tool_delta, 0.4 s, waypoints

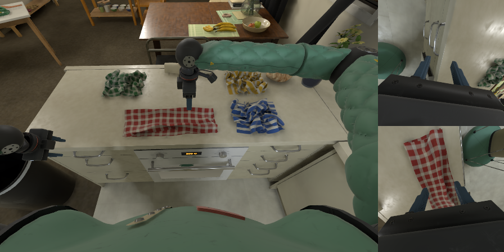R 2 476 462, 0 100 0, 0 0 -100, 64. L -545 588 298, -1 94 35, 0 -35 94, 50. Base. Head 0 55. Camera 1583, 0 82 57, 100 0 0

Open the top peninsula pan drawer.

R500500500 L523431576442501498500 B500500500
